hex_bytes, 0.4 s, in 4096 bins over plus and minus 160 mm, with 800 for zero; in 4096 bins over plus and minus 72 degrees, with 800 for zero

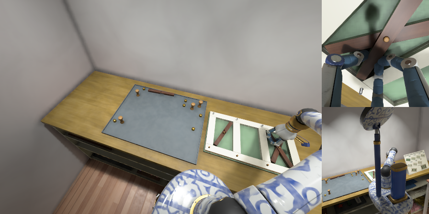R 661 742 350, 3 100 2, -100 3 -5, 14, tips 0 -21 145, 5 10 140, -4 11 140. Base. Camera 773, 0 78 63, 100 0 0

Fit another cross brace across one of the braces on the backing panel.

80380182B800800800E0D800800800800800800800800800800800800
